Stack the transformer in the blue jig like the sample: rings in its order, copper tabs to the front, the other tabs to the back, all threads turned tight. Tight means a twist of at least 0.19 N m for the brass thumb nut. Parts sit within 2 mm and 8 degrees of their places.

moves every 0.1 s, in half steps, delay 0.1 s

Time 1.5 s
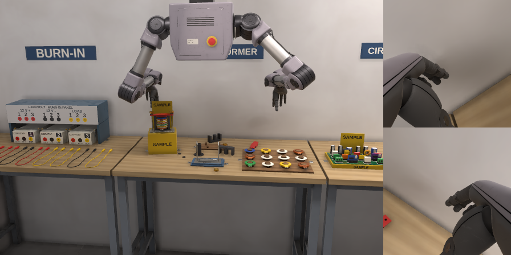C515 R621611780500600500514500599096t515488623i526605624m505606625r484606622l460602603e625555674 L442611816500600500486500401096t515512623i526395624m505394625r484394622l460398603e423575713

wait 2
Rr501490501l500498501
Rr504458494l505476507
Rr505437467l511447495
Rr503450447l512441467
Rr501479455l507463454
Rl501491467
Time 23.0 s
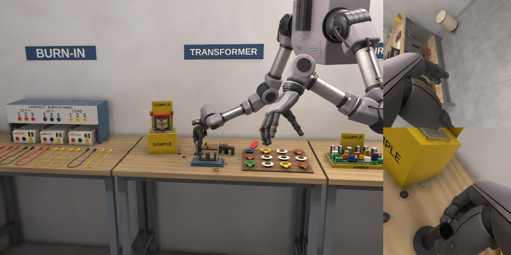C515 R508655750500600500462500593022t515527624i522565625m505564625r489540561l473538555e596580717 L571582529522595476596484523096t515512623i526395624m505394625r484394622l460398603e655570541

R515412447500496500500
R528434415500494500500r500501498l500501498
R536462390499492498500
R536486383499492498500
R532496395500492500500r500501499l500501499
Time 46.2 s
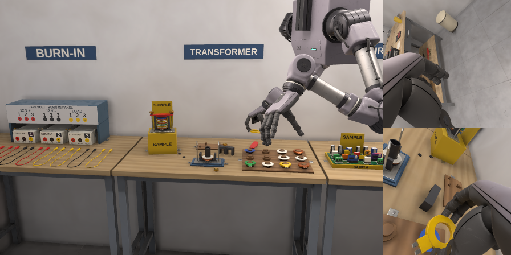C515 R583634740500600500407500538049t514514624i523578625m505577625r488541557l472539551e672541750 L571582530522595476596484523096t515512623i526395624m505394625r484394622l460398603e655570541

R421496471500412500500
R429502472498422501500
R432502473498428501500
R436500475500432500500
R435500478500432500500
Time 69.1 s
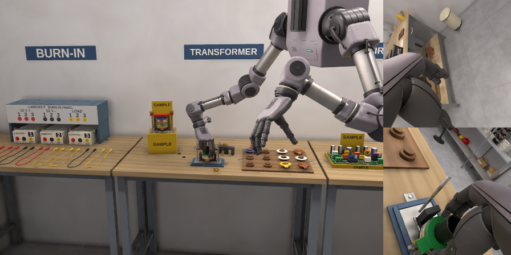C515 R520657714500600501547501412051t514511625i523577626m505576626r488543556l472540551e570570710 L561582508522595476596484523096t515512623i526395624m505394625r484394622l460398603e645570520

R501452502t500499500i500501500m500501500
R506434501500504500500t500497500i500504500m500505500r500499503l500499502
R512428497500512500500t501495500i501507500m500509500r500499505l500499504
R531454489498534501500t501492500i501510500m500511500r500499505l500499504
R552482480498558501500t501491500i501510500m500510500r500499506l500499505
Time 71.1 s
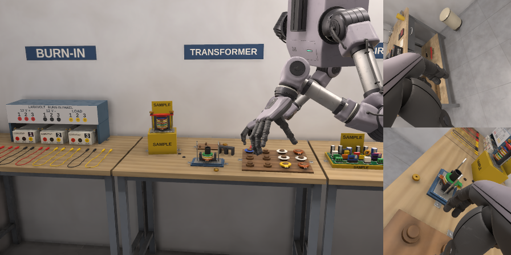C515 R578640704500600499402500521076t515501625i525592626m505593626r489540566l473538560e670547710 L561582508522595476596484523096t515512623i526395624m505394625r484394622l460398603e645570520

R594502522502608499500
R595506528502610499500
R596516533502608499500
R592538535502604499500
R579570532501590497500
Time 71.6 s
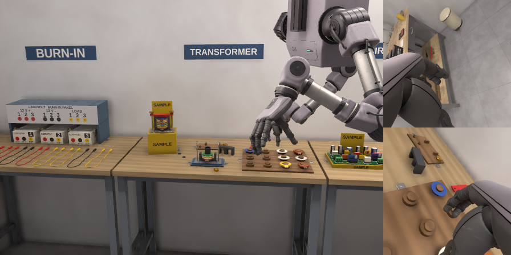C515 R606642712499600500474500597076t515501625i525592626m505593626r489540566l473538560e678546689 L561582508522595476596484523096t515512623i526395624m505394625r484394622l460398603e645570520

R559580528499570498500
R538566521501544497500
R522544512501524497500
R507518503
hold
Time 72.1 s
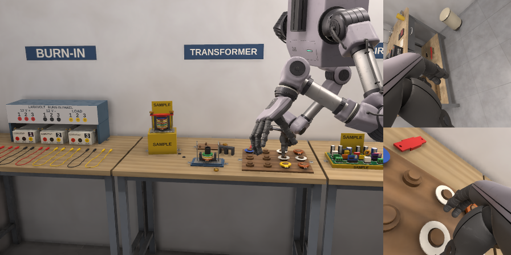C515 R620658718499600500530500595076t515501625i525592626m505593626r489540566l473538560e671554691 L561582508522595476596484523096t515512623i526395624m505394625r484394622l460398603e645570520

hold
hold
R499520498500502500500t500502500i500497500m500497500
R499536498t500505500i499494500m500494500
R497530499t500509500i499491500m500491500
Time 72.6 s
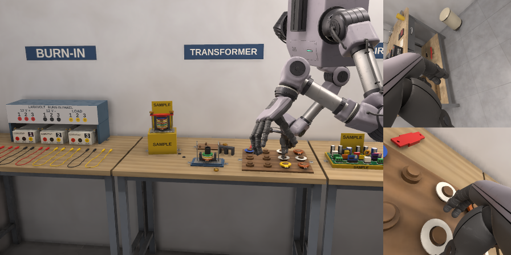C515 R620662718500600500531500595073t515502625i524590625m505591626r489540566l473538560e670556691 L561582508522595476596484523096t515512623i526395624m505394625r484394622l460398603e645570520

R500514500t500510500i500495500m500490500
Rt500503500i500496500m500495500
Rt500503500i500496500m500496500
Rt500503500
hold
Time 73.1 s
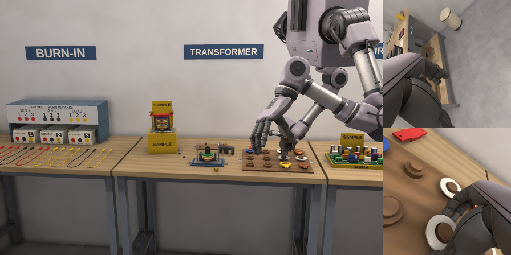C515 R620665718500600500531500595055t515511625i524581626m505581626r489540566l473538560e668558690 L561582508522595476596484523096t515512623i526395624m505394625r484394622l460398603e645570520

Rt500501500
Rt500503500i500498500m500497499r500500498l500500498
Rr500500497
Rt500504500i500498500r500500497l500500497
Ri500498500r500500497
R500496500r500501498l500500498
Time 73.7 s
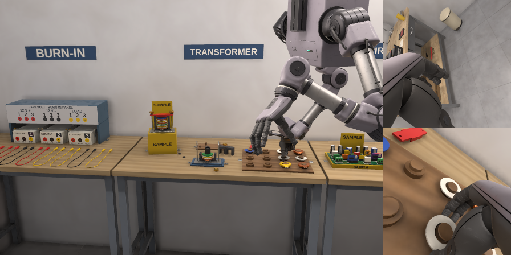C515 R620665718500600500531500595054t515511625i523580626m505580625r489540563l473538557e668558690 L561582508522595476596484523096t515512623i526395624m505394625r484394622l460398603e645570520

R498476501l500501498
R493452500
R476426499500496500500
R455404501500492500500
R435396500500484500500
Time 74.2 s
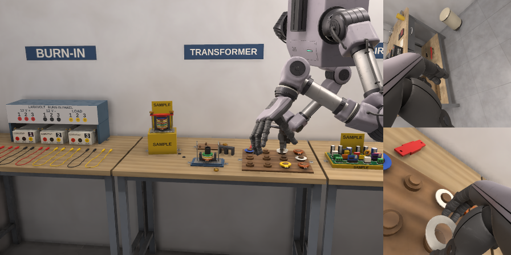C515 R617654718500600500530500595054t515511625i523580626m505579625r488541561l473539555e672554691 L561582508522595476596484523096t515512623i526395624m505394625r484394622l460398603e645570520

R420400498500474500500
R411430496500466500500
R410462497500462500500
R414486497500458500500
R417496497500454500500
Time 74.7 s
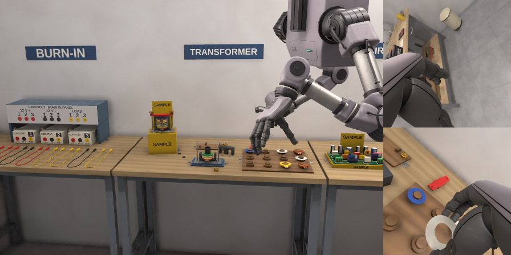C515 R594633717500600500501500600054t515511625i523580626m505579625r488541561l473539555e670554696 L561582508522595476596484523096t515512623i526395624m505394625r484394622l460398603e645570520

R420500498501450502500
R420500498501446502500
R422500498500442500500
R427500498498440501500
R430500498498438501500
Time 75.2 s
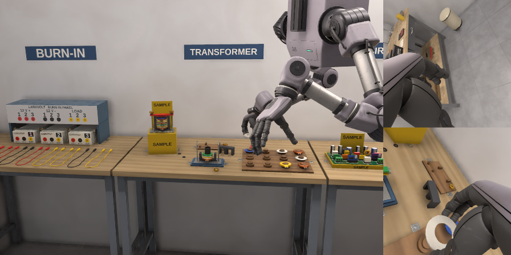C515 R572633717501600500452500588054t515511625i523580626m505579625r488541561l473539555e662559704 L561582508522595476596484523096t515512623i526395624m505394625r484394622l460398603e645570520

R428500497498434501500
R431498497498430501500
R432500499498426501500
R437500498500426500500
R437500498498424501500
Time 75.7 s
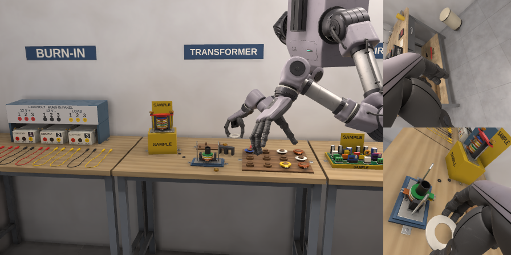C515 R555633716501600500411501546054t515511625i523580626m505579625r488541561l473539555e651556724 L561582508522595476596484523096t515512623i526395624m505394625r484394622l460398603e645570520

R440500499498420501500
R444498498498422501500
R448498498498424501500
R457500500500430500500
R460500500500430500500
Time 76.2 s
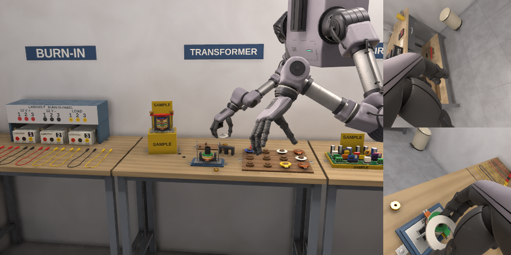C515 R538633715500600500405500468054t515511625i523580626m505579625r488541561l473539555e632548743 L561582508522595476596484523096t515512623i526395624m505394625r484394622l460398603e645570520

R464500500500432500500
R467500500500432500500
R468500499499428498500
R467500498499420498500
R467500493499412498500
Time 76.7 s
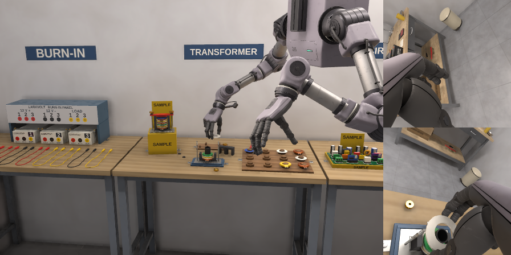C515 R529633716500600501439501421054t515511625i523580626m505579625r488541561l473539555e611544750 L561582508522595476596484523096t515512623i526395624m505394625r484394622l460398603e645570520

R471502493499408498500
R475518498499406498500
R478546500501406497500
R488560493501424497500
R496556491501446497500
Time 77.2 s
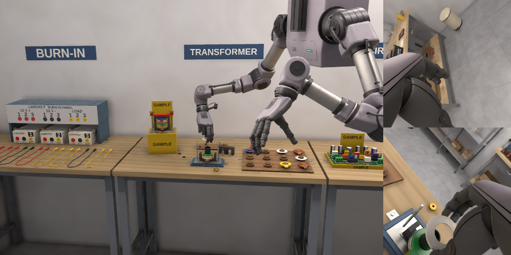C515 R520639715499600499527500404054t515511625i523580626m505579625r488541561l473539555e588563730 L561582508522595476596484523096t515512623i526395624m505394625r484394622l460398603e645570520

R502538496502470496500
R503518498503488498500
hold
hold
hold
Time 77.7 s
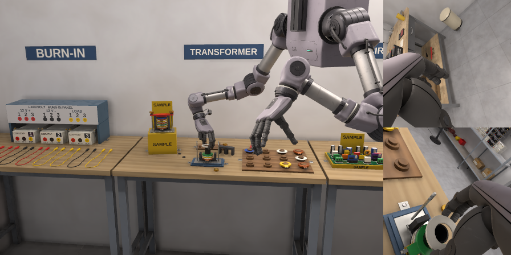C515 R520646715499600500545500411054t515511625i523580626m505579625r488541561l473539555e578569718 L561582508522595476596484523096t515512623i526395624m505394625r484394622l460398603e645570520

hold
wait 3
R502502499502500496500
R502502499504498495500
R501502497504498495500
R499504498504500495500
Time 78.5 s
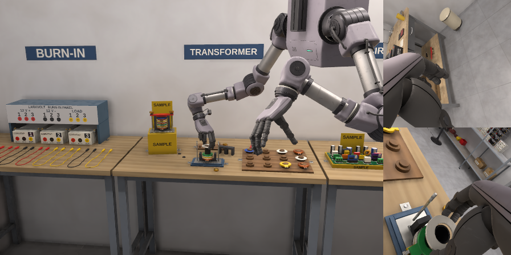C515 R520646715501600501545500411054t515511625i523580626m505579625r488541561l473539555e577569717 L561582508522595476596484523096t515512623i526395624m505394625r484394622l460398603e645570520

R499508498
R500512500
R500522500
R502530499
R502536499
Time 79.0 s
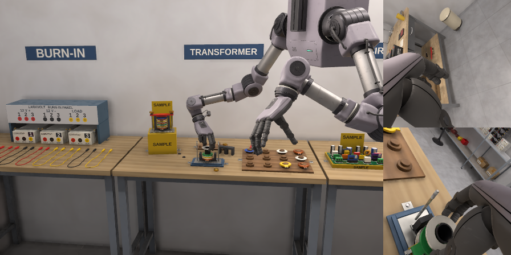C515 R520649714504600503545501411054t515511625i523580626m505579625r488541561l473539555e574570713 L561582508522595476596484523096t515512623i526395624m505394625r484394622l460398603e645570520

R500532500
R500520500
hold
R500500500
hold
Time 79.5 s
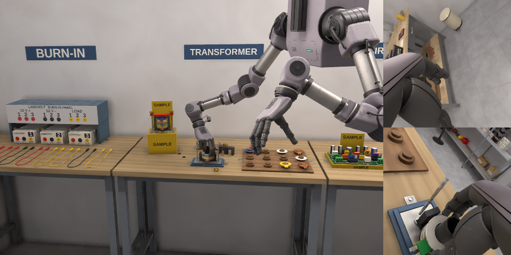C515 R520656714504600503545501411054t515511625i523580626m505579625r488541561l473539555e570569709 L561582508522595476596484523096t515512623i526395624m505394625r484394622l460398603e645570520

hold
hold
hold
R498500501
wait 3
R500500500500498500500t501503500
Rt500501500i500499500m500499500
